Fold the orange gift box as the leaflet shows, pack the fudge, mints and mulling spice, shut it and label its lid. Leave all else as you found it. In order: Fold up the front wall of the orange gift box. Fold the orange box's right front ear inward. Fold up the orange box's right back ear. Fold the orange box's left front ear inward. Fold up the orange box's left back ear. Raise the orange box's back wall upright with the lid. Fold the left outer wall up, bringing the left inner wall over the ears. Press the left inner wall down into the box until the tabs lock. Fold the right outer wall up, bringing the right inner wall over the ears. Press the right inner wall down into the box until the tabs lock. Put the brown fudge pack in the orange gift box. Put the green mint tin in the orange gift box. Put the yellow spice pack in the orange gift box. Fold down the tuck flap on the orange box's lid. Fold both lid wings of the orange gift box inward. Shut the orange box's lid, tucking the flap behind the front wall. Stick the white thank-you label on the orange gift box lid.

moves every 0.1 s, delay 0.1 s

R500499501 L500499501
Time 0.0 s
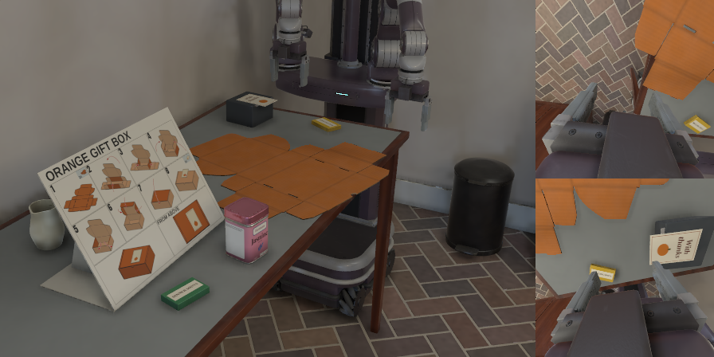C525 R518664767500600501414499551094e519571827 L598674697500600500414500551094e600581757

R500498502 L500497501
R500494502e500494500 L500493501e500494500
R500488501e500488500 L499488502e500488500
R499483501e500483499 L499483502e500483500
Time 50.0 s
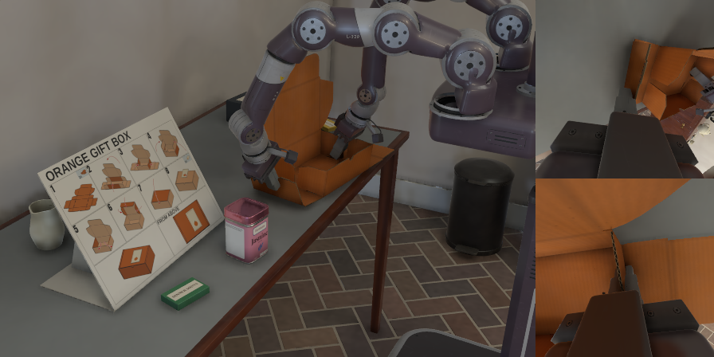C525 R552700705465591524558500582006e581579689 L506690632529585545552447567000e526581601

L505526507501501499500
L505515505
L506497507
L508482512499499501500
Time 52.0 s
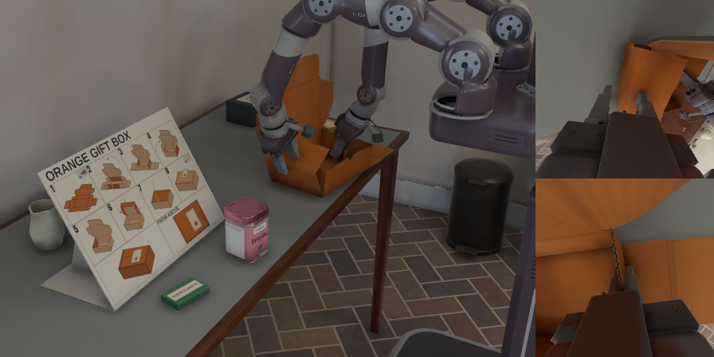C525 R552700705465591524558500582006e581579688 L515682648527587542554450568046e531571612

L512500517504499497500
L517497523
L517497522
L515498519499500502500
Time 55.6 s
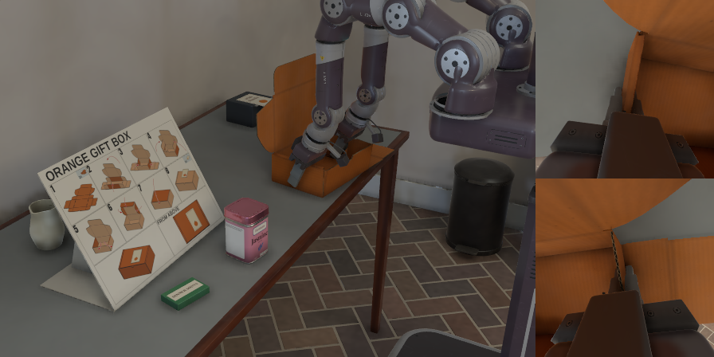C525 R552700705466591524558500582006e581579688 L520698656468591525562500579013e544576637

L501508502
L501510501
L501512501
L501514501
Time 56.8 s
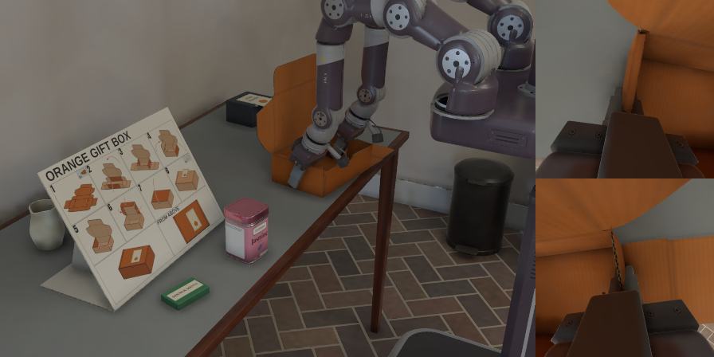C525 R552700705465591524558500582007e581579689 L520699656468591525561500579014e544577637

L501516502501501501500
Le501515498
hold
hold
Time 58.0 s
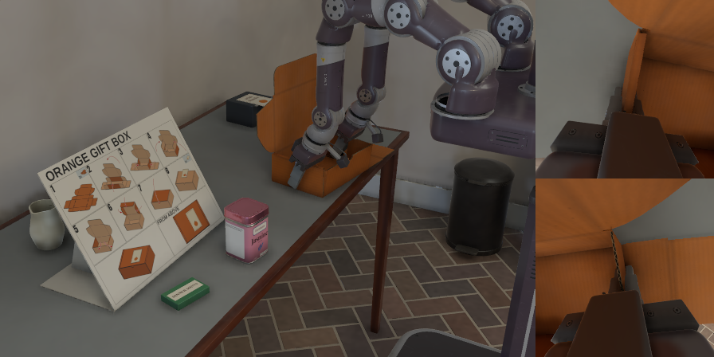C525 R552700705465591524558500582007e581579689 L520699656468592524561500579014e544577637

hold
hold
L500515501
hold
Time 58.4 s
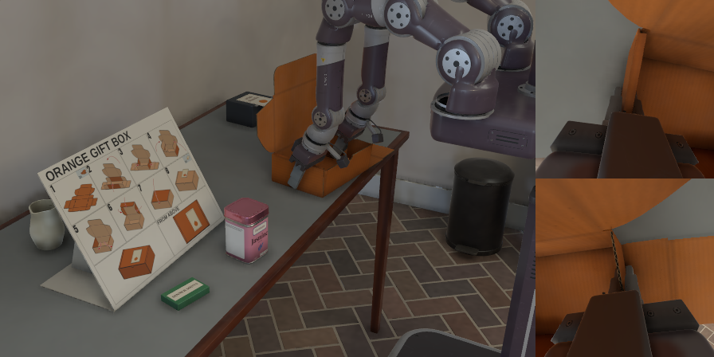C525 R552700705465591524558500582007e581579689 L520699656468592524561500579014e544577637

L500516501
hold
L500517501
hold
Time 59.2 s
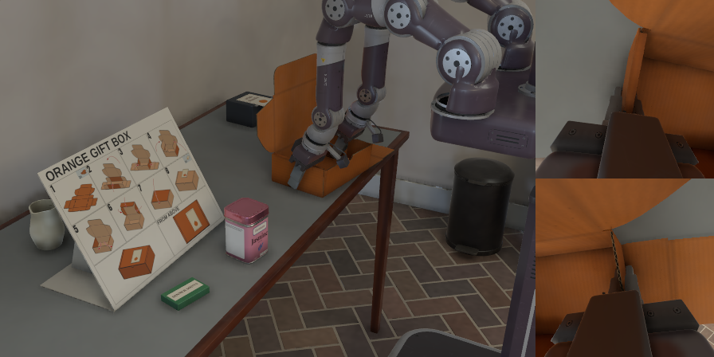C525 R552700705465591524558500582007e581579689 L520700656468592524561500579014e544577637

hold
L498501501500500500500
hold
hold
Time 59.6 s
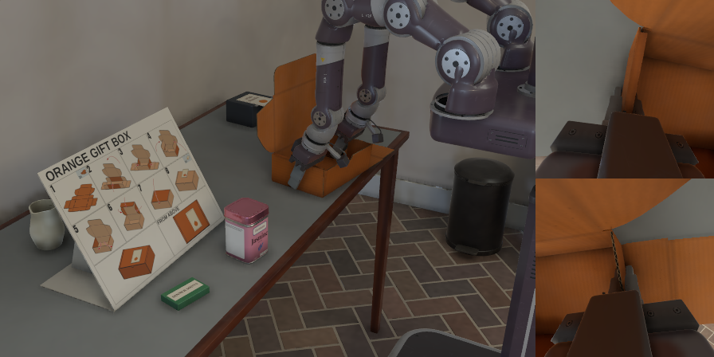C525 R552700705465591524558501582007e581579689 L520699656469592523561501579014e544577637

hold
hold
L500500500500500500500
hold
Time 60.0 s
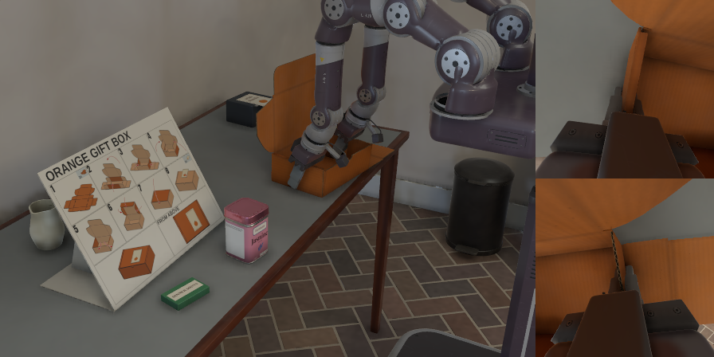C525 R552700705465591524558500582007e581579688 L520700656470592523561500579014e544577636

hold
hold
L500501500500500501510
L499508501501500502500
L499515501503501503500
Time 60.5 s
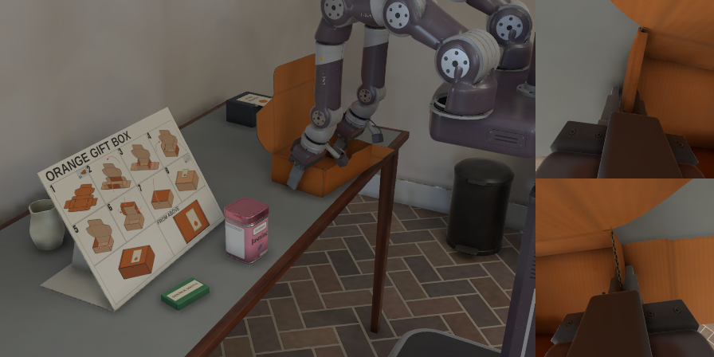C525 R552700705465591524558500582007e581579688 L520699656469592523561500579024e544577636

L500517500
hold
L500516499501500502490
hold
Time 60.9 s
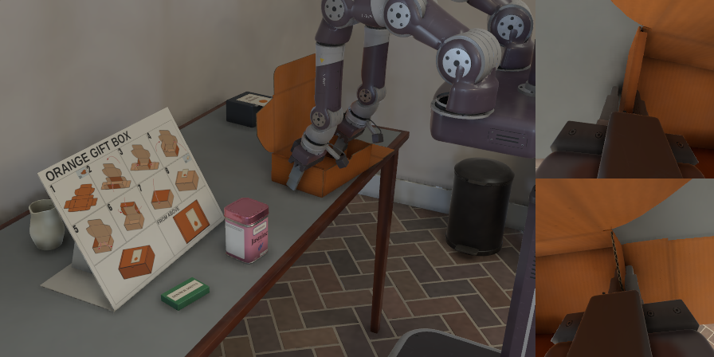C525 R552700705465591524558501582007e581579689 L520700656470592524562500579024e544578636

hold
hold
hold
hold
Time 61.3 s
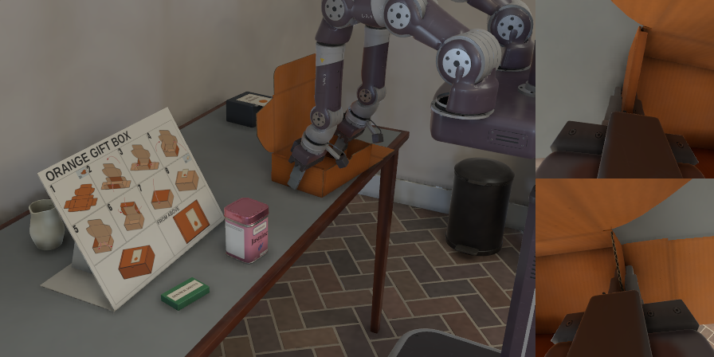C525 R552700705465591524558501582007e581579689 L520700656470592524562500579015e544578636

hold
R501504499500500500510 L499514500503500503496
R501500499 L499512500
R502496499496500499500 L499510500503501503496
R501492499493501499500 L499509500
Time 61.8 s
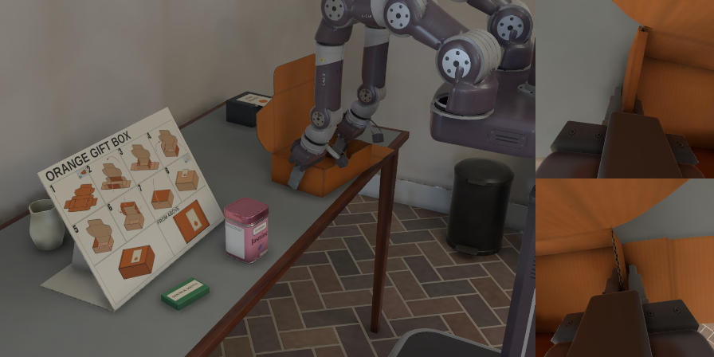C525 R552700705465591524558501582016e581578688 L520700656470592523562500579014e544577636

R500489499491502500500
R501486498491502500500
R504473497494501498500
R506460497497500496500
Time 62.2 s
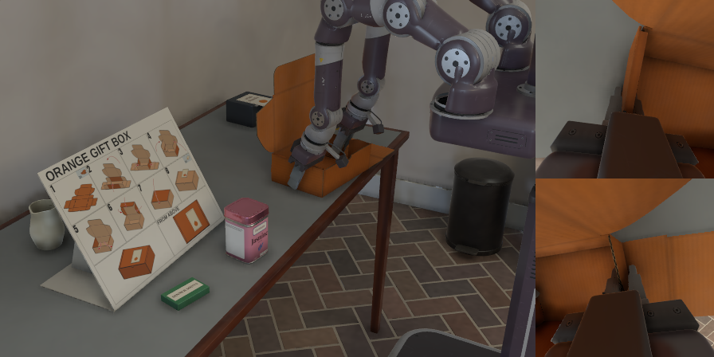C525 R553695705466593514560510580017e584573692 L520700656470593524562500579014e544577636

R507456498498500494500
R509461502498500493500
R517486515498500492500
R526511529499500492500
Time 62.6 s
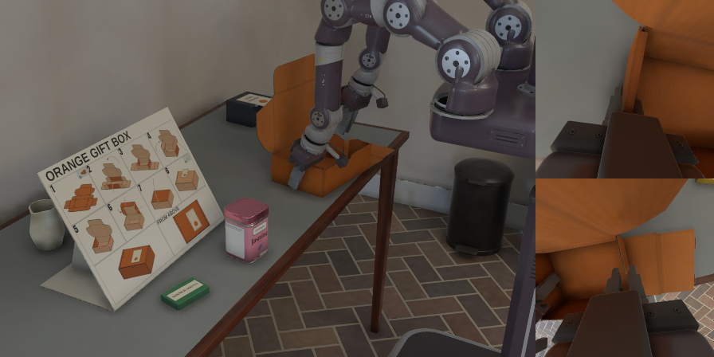C525 R556678704473596510561509579017e591557691 L520700656470593524562500579014e544577636

R531524538500501492500
R533524541500501492500
R534522541499500492500
R534521542498500493500
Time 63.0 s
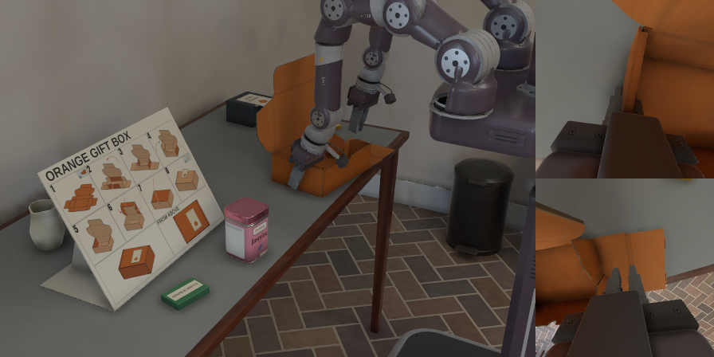C525 R568685718484598509562503579017e593561703 L520700656470592524562500579014e544577636

R533522542498500494500
R531523539497500495500
R522523527498500497500
R512522513499500498500 L499509500
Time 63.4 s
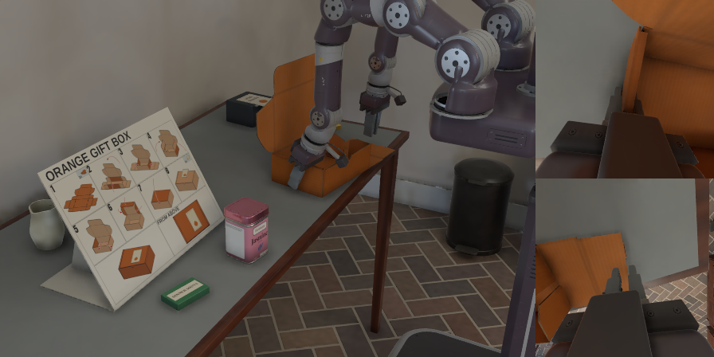C525 R582695735494600505562500579017e599570718 L520700656470592524562500578014e544577636

R506517504
R502510501
R500505500
hold
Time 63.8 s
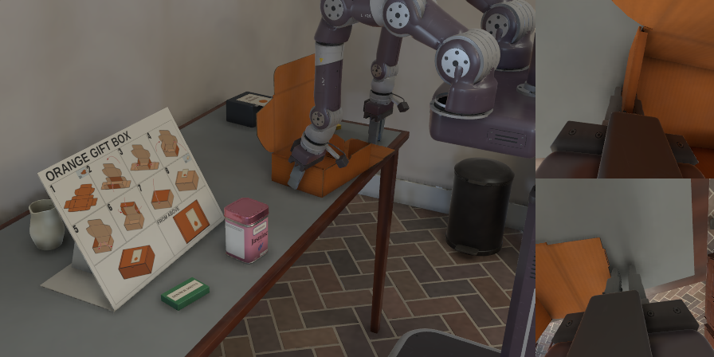C525 R585701738496600504562500579017e600577723 L520700656470592524562500578014e544577636

hold
R497502495
R495501492500499500500
R495500492
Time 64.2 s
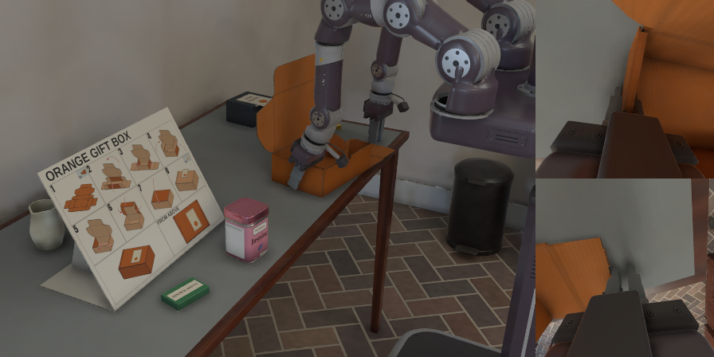C525 R585701738496600504562500579016e600577722 L520700656470592524562500578014e544577636

hold
hold
hold
R499497497498500502500e503498501
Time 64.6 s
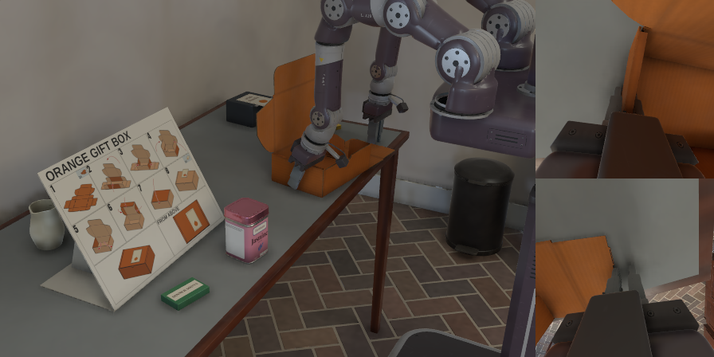C525 R584701737496600504561500579016e599577721 L520700656470592524562500578014e544577636

R498493496495500504500e508495504
R496487495491499507500
R494483493487499510500 L499509500
R491482488485499511500
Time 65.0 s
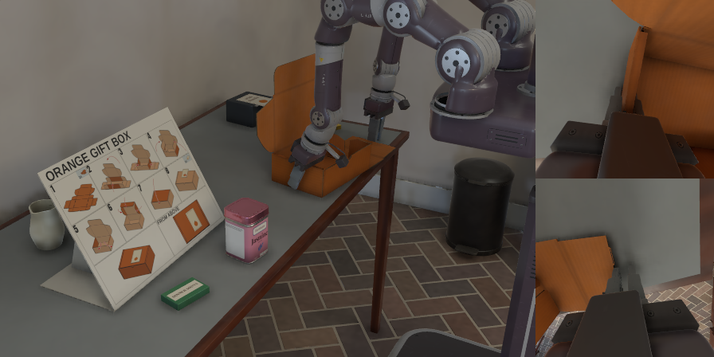C525 R584699736490599497561508579015e603575722 L520700656470592524562500578014e544577636

R488483484485499511500
R485486480485500511500 L499509500503500503500
R483491477484500512500
R482496476484500512500
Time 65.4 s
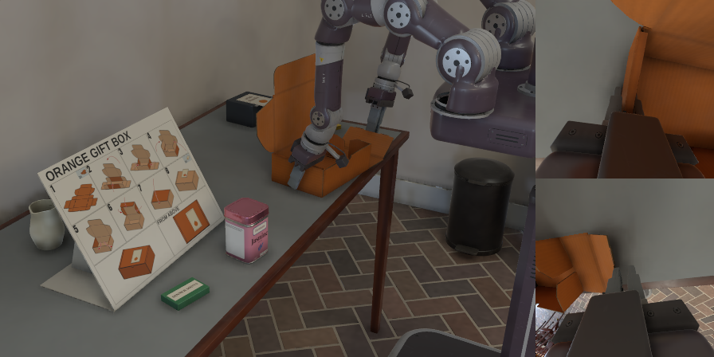C525 R581691732475594478557533575016e610572723 L520700656470592524562500578014e544577636

R483497478486499511500
R486501481491500507500
R488507484
R491519488
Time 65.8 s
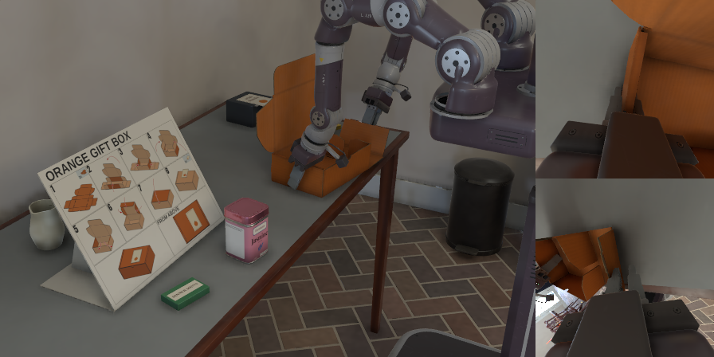C525 R574690724463584461551553567016e611577724 L520700656470592524562500579014e544577636

R495526494
R496515495
R495497493
R491482488501500500500
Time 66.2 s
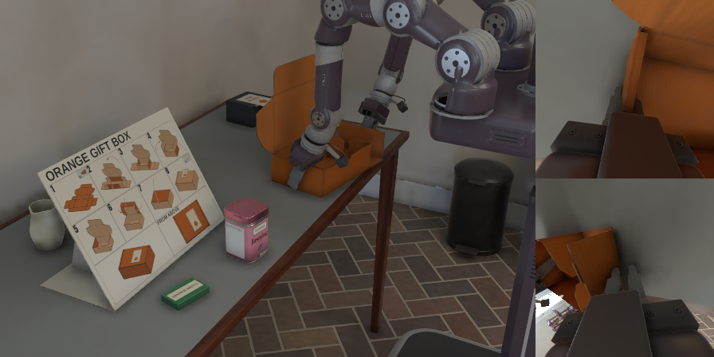C525 R572697721462584460551555566016e609584724 L520700656470592524562500579014e544577636

R489474484502500499500
R487472481504500497500
R485473479507500495500
R483475477510500493500
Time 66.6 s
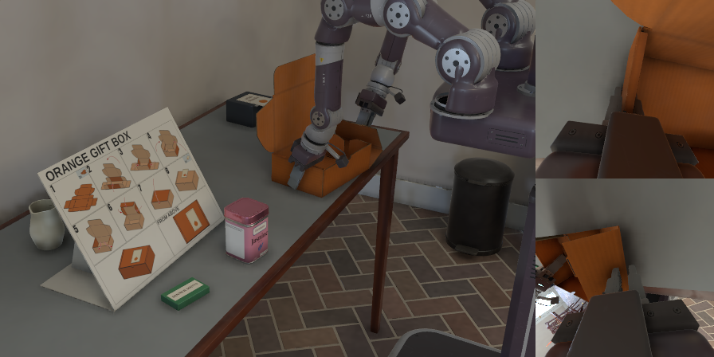C525 R568688716464586463552551568016e606574718 L520700656470592524562500578014e544577636

R484478477511500492500
R489487485507500494500
R495495494
R499499499500499500500
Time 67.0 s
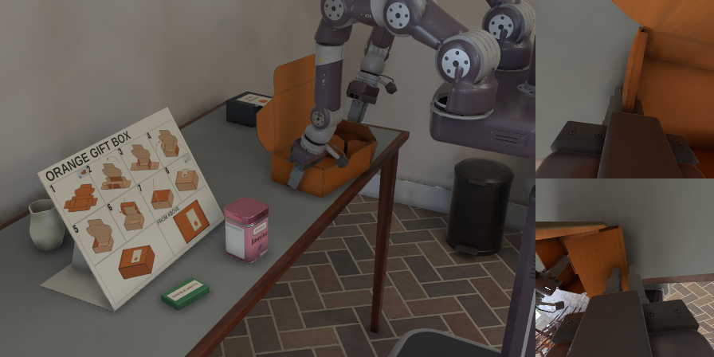C525 R563679708473593476557536574016e601562706 L520700656470592524562500578014e544577636

hold
hold
R501505501495500504539
R502509503489500508500
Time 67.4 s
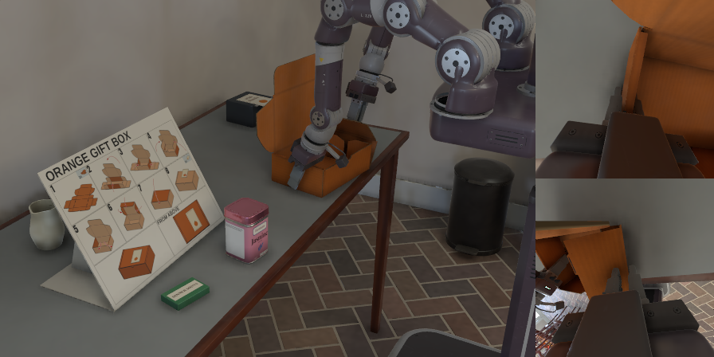C525 R563679708473593475556536574016e601562706 L520700656470592524562500578014e544577636

R503511505487500510500
R502509504488500509500
R495504494492500507500
R487500483496500503500
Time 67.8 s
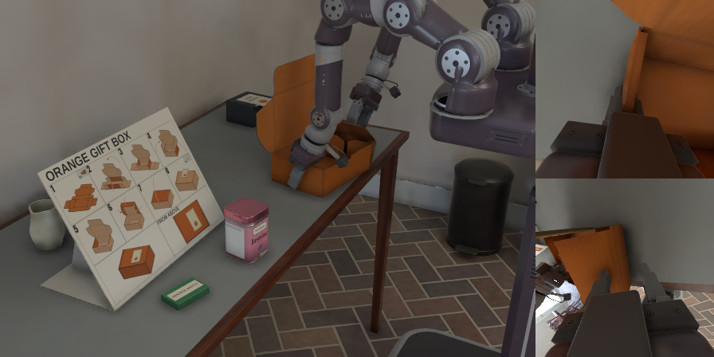C525 R564683709462583460550555567056e605571714 L520700656470592524562500578014e544577636

R483497477499500501500
R483497478
R485497480502500499500
R488499483504500497500
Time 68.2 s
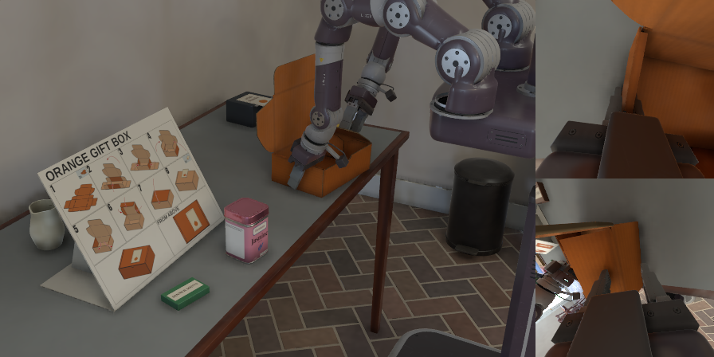C525 R558682702459581457549559565055e602572710 L520700656470592524562500578014e544577636

R492502489508500494500
R495504494512500491500
R497505497514500489500
R498506498514501489500
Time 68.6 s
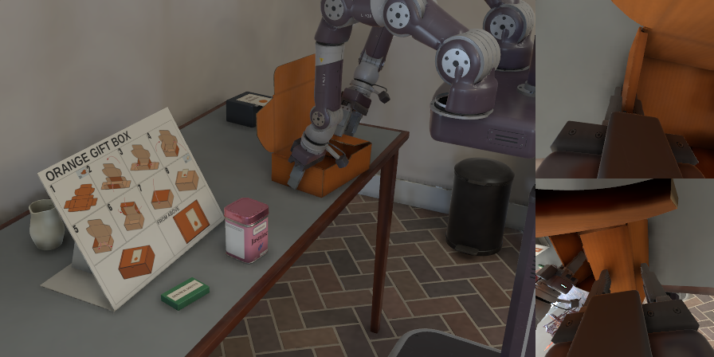C525 R554682697466588466553547570055e597568702 L520700656470592524562500578014e544577636

R499510499514501489500
R499513499515500489500
R499517500514500489500
R499520500513500490500
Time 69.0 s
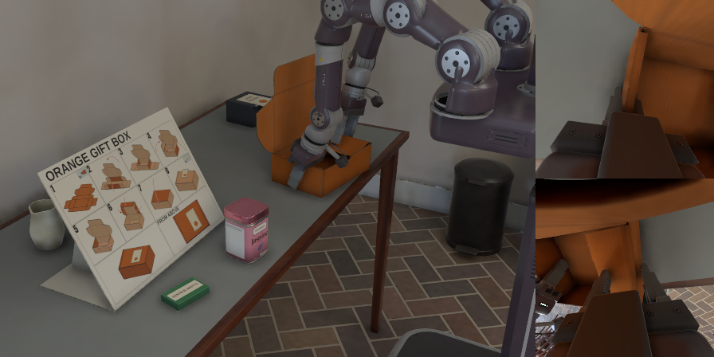C525 R554686697481597486559523577055e588566695 L520700656470592524562500578014e544577636

R501521502510500493500
R503520503508500495500
R504517506506501497500
R502511507504501501500
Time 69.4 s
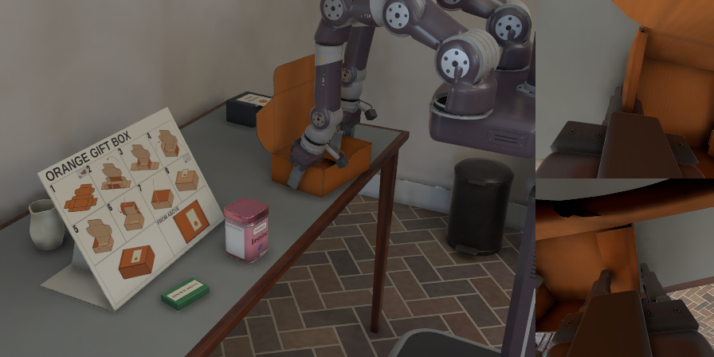C525 R554694698493600500560504580056e577570691 L520700656470592524562500578014e544577636

R502505507503500504500
R502502507502500506500
R502502508503500507500
R500501506504500507500
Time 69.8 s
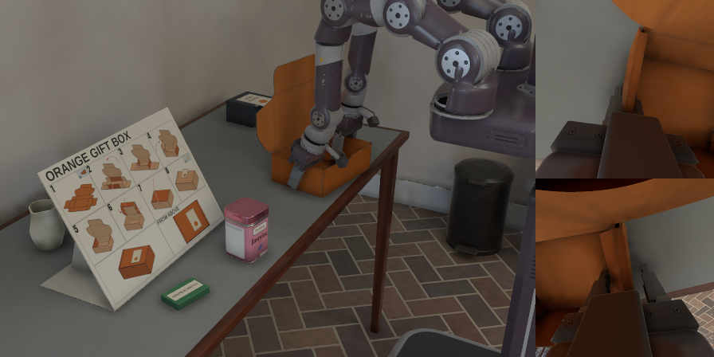C525 R556698700487599504561505579056e578573693 L520700656470592524562500578014e544577636

R499500504505500505500e555518481
R501500500505500505500
R501500500507500506500e533509482
R502500500507500505500
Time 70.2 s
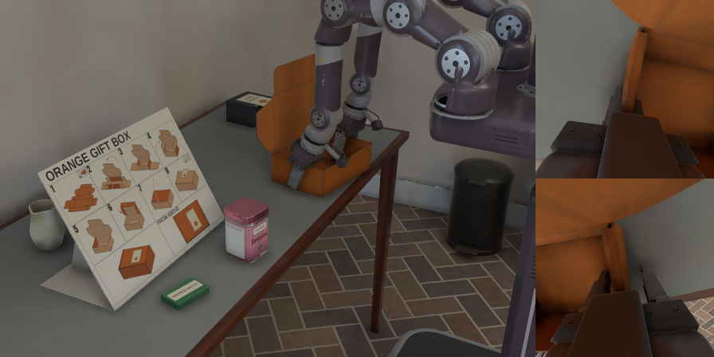C525 R555698701479597509560506580056e578573692 L520700656470592524562500578014e544577636

Re597536468
R505498498501500501500e579532476
Re572533480
Re572533480
